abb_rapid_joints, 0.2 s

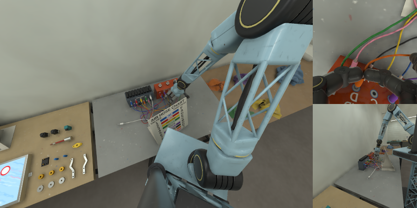R joints -20 32 11 131 -46 5 -78, 529 278 86, 20 15 -97, -87 48 -10, 0, tips 0 -15 160, 30 95 177, 0 8 160, -30 95 176. Torso joints 585. Camera -3 229 867, 42 19 -89, 40 -92 0
MoveAbsJ [-20.1,31.7,10.9,131.0,-46.0,5.0,-77.8], vmax, fine, tool0;
g_MoveTo 0.3;
Set_thumb [0.0,-15.5,160.2];
Set_index [30.3,94.5,176.6];
Set_middle [0.0,8.1,160.1];
Set_ring [-30.3,95.2,175.8];
Set_torso [584.8];

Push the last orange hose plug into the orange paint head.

MoveAbsJ [-28.6,31.8,3.0,130.5,-48.6,2.0,-77.0], vmax, fine, tool0;
g_MoveTo 0.6;
Set_thumb [0.0,-6.9,154.6];
Set_index [30.3,94.2,176.7];
Set_middle [0.0,-2.7,154.7];
Set_ring [-30.3,94.3,175.7];
